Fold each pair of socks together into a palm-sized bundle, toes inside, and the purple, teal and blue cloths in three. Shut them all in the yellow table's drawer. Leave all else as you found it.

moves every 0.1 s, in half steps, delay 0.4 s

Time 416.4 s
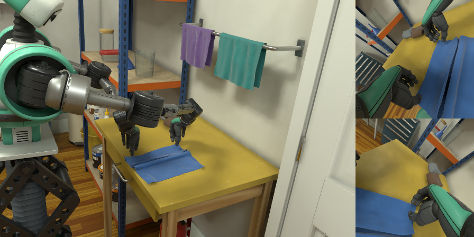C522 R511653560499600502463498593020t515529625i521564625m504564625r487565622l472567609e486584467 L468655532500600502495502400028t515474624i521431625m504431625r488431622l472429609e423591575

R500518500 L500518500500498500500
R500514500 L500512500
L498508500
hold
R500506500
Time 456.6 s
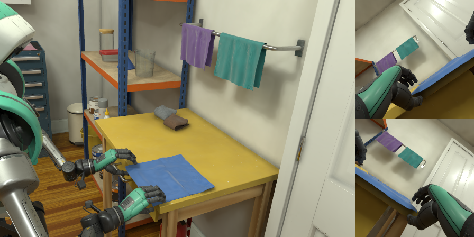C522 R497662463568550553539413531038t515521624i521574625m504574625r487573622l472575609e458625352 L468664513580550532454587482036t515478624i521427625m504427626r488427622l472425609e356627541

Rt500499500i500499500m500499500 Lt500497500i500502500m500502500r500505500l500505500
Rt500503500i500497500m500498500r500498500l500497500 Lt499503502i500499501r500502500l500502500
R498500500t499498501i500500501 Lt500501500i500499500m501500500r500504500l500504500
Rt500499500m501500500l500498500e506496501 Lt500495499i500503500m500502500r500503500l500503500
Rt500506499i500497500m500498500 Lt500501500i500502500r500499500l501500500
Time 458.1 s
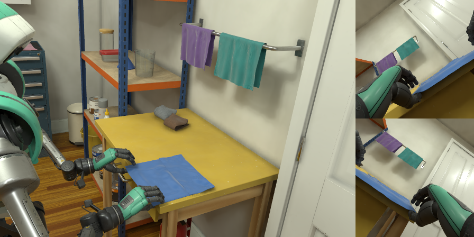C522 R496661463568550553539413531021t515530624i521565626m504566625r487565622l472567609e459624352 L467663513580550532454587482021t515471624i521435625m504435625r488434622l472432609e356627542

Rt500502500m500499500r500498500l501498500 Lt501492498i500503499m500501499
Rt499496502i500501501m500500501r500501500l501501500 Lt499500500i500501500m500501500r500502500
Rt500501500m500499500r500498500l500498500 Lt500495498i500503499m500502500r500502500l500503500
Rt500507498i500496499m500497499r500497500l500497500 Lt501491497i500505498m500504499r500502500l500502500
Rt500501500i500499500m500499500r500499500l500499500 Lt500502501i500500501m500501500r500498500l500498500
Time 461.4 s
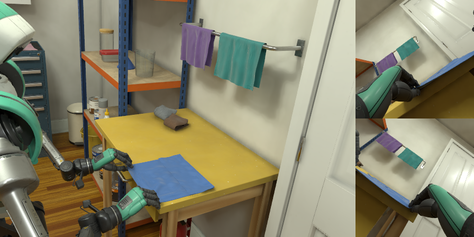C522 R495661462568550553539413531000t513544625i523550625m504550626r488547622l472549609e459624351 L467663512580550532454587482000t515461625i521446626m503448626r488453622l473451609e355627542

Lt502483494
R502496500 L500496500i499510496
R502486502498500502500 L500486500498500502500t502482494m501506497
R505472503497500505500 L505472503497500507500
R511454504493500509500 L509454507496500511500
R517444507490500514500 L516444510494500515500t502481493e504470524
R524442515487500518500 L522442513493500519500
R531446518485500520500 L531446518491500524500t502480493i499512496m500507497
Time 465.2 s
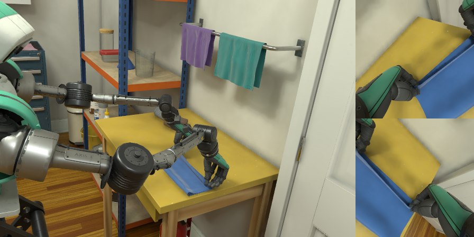C522 R542656489483598488577521560000t513545625i521550626m504551627r488547622l472549609e482601410 L514657539481598492409479464000t514460625i521445627m503448627r488453622l473451609e416600530

R507508503t503510496i499495498m500500498r499506501l499506501 L505508503t502489495i500506497m501501497r499494501l498494501
R507502503t503490500i500511501m500512499r499518502l498515501 L505502503t501506499i500490500m501488500r499486501l497484501
R507500503t503480500i500521501m501517500r500521500l499522501 L505498503t500519499i500482500m501482499r499477500l499476500
R505498503t503475499i499523499m500520499r500519499l501520499 L505498503t500522500i500482499m501485499r500482500l501482500
R503498504t501480499i499517498m500514499 L506496501t500517500i500489499m500488499r501491499l501490499
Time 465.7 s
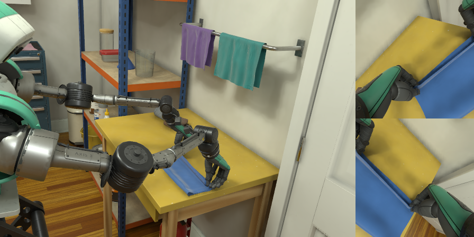C522 R543657489483598488578521560000t513545625i521550626m503550627r488547622l472549609e482600412 L515659539481598492409479464000t514459625i521445627m503448627r488453622l473451609e417600529

R505498503t500491499i500507499r500507499l502506499 L506498501t500507500r501494499l501495499
R505498503i500501500m500502500 L506498501
R505498503 L504498501r500496500
R505498503 L505498503
R505496503 L505496503
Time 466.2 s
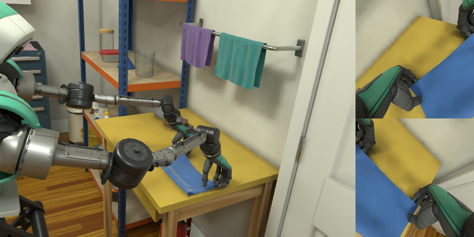C522 R544657490483598488578521560034t515523624i521572625m504571625r487571622l472573610e481600414 L516659540481598492409479464035t515478624i521427626m504430625r487430622l472427610e419599527

R503490504 L504490501
R504484501 L504482501
R502474502 L502474502
R500468500 L498468500
R493462495 L491462497
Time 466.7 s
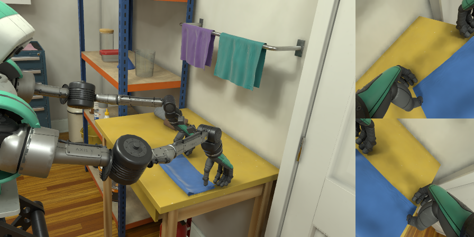C522 R546657491483598488578521560038t515520624i521573625m504573625r487574621l473576609e481599417 L517658541481598492409479464038t515480624i521427625m504427625r487426622l472424609e421598525

R489462492 L487462494
R489472494 L489474494
hold
hold
hold
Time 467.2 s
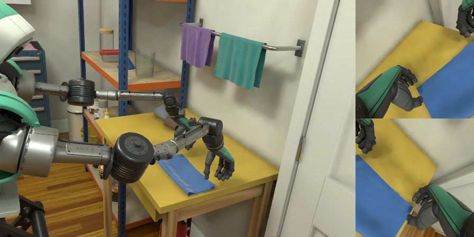C522 R545649491483598488578520560038t515520624i521573625m504573625r487574621l473576609e482596416 L517651541481598492409480464038t515480624i521427625m504427625r487426622l472424609e420596526

R498494500503500495500e507498483 L498492498503500495500
R496484499506500489500 L493484497504500489500e473504534
R489472496513500482500 L487474496509500480500
R485466494519500477500 L485466496512500472500
R483462493522500474500 L483462494513502468500
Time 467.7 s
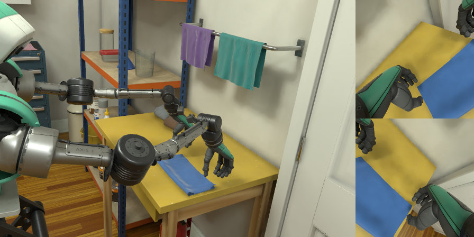C522 R544647490483598488578520560038t515520624i521573625m504573625r487574621l473576609e483596413 L516649540481598492409480464038t515480624i521427625m504427625r487426622l472424609e418596529

R483460493522500472500 L481462493511502466500
R483462494522498472500 L481462493511500466500
R483462496522498470500 L483462494513500466500
R485464494522500470500 L485464494513500466500
R485464494524500472500e493508451 L485464492513500466500
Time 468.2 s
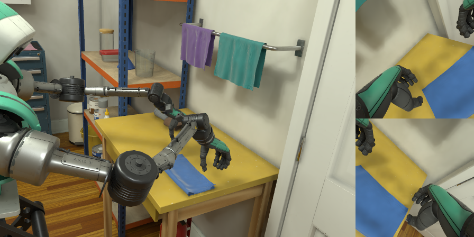C522 R542639489503600503579496561038t515520624i521573625m504573625r487574621l473576609e486599398 L514641540503600502407504463038t515480624i521427625m504427625r487426622l472424609e407599541

R485464494524500472500 L483464493513500466500
R485466494522500472500 L483464493513500466500
R483468494522500472500 L485468494513500468500
R485466496522500470500 L487468496513500468500
R487468494522500470500 L487470496513500466500
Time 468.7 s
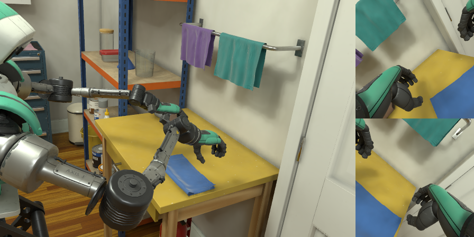C522 R539629489529593523574463557038t515520624i521573625m504573625r487574621l473576609e485602383 L511631538534593514414537466038t515480624i521427625m504427625r487426622l472424609e393603548

R487468496522500470500 L485468494513500466500e468520501
R487470494522500470500 L485468494515500465500e472520500
R487470496524500470500 L487470494515500465500
R487472496524500470500e482530489 L487472496513500466500
R490470498522500470500 L489470496513500466500
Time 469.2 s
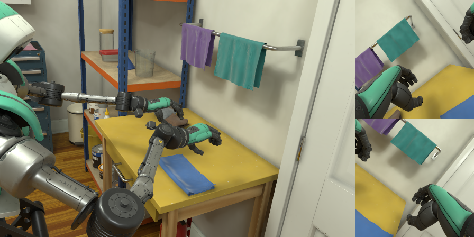C522 R536620488551576540560435547038t515520624i521573625m504573625r487574621l473576609e481607374 L508621538560576524429565472038t515480624i521427625m504427625r487426622l472424609e383608550

R489472496522500470500 L490472498513500466500
R489472496524500470500 L489472496515500465500
R491472497524502470500 L490472498515500465500
R493472497522502470500 L491472497515500465500
R492472499522500470500e490518512 L494472499513500464500e502516486
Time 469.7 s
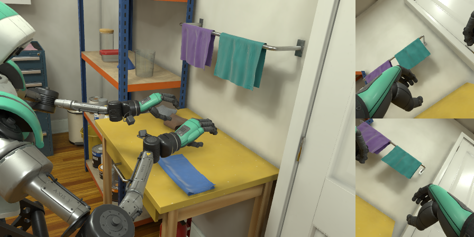C522 R533612488567553552542415533038t515520624i521573625m504573625r487574621l473576609e476615370 L505613537578553532450585480038t515480624i521427625m504427625r487426622l472424609e376614549

R492474499522500470500e494512513 L493474497513500466500
R492472499524500470500 L491474497515500465500
R494472499524500470500 L493476497515500465500
R494470499522500470500 L494474499513500464500
R494472501522500470500 L494472499513500466500
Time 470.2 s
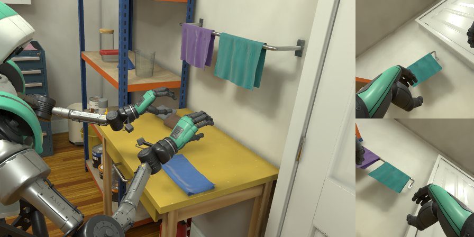C522 R531602487577519560515402512038t515520624i521573625m504573625r487574621l473576609e471622371 L503604536591519536482598493038t515480624i521427625m504427625r487426622l472424609e374621545

R494474501522500470500 L495474497513500466500
R496472501524500470500 L496474499515500465500
R496472501522500472500 L496476499513500466500
R496474501520500475500 L498476498511500468500
R498480500515500480500 L498482498509500476500
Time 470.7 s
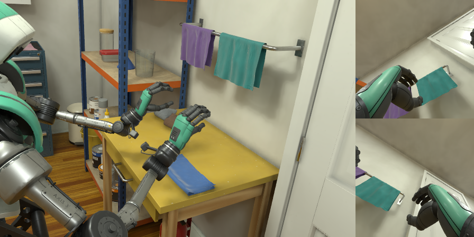C522 R529595487578489561491401493038t515520624i521573625m504573625r487574621l473576609e472624377 L502597535592489537510599504038t515480624i521427625m504427625r487426622l472424609e378623542

R498486500512500486500 L498486500508500485500
L498494500505500491500
R498498500502500498500
hold
hold
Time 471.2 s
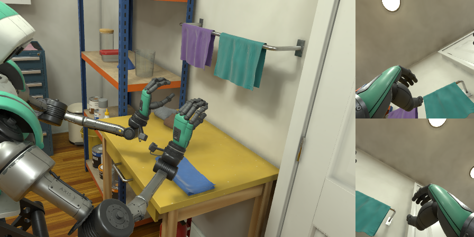C522 R528587487572460557468408476038t515520624i521573625m504573625r487574621l473576609e474623386 L500590535585460534537592515038t515480624i521427625m504427625r487426622l472424609e387623539

hold
R500498500 B503501500
B509504500
L502500502 B516507500
B522509501
B528511501
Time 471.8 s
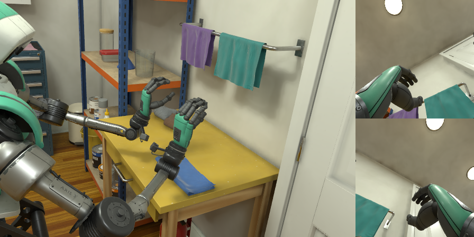C522 R528586487571456555465410473038t515520624i521573625m504573625r487574621l473576609e474623388 L500589535583456533541590517038t515480624i521427625m504427625r487426622l472424609e388622539

B533514501
B536515500
B537516501
B538516501
B539516501
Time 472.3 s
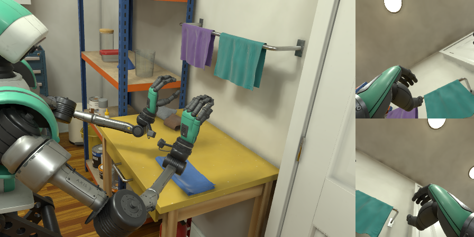C522 R535586496571456556465410473038t515520624i521573625m504573625r487574621l473576609e480623395 L507589544583456533541590517038t515480624i521427625m504427625r487426622l472424609e394622546

B538516501
B535515501
B531513500
B526511500
B521509501
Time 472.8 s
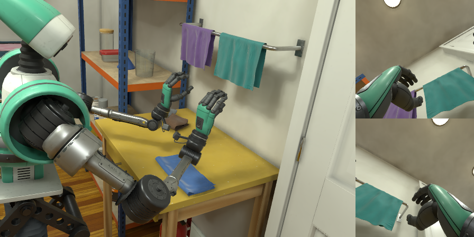C522 R548586514570456556465410473038t515520624i521573625m504573625r487574621l473576609e493623412 L520589561583456533541590517038t515480624i521427625m504427625r487426622l472424609e407622563

B515506501
B508503500
hold
hold
hold
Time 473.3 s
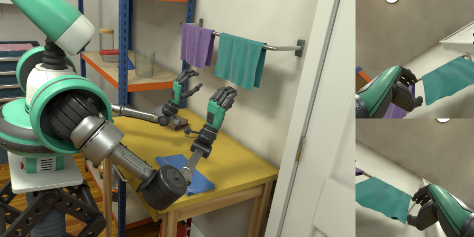C522 R557586527570456556465410473038t515520624i521573625m504573625r487574621l473576609e503623426 L529589574583456534541590517038t515480624i521427625m504427625r487426622l472424609e417622576

hold
hold
R507498503t500497500i500503500m500503500r500503500l500503500 L507498503t500502500i500497500m500497500r500497500l500497500
R509492505502500498500t500492500i500509500m500509500r500508500l500507500 L511494504500500498500t500508500i500492500m500492500r500492500l501493500
R516486510i500508500l500507500 L517490507501500496500m500492500r500492500
